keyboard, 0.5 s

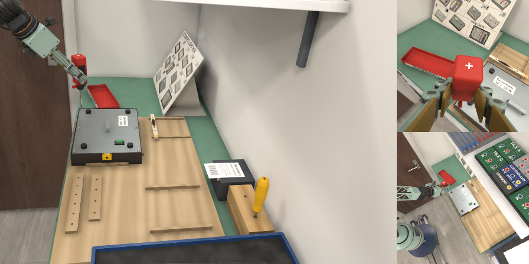R -397 533 1287, 48 76 43, 66 0 -75, 41. Base. Camera 739, 5 49 87, 100 -10 0

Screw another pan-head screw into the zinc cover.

> d1 r9 s1 i1 q3 l1 x9
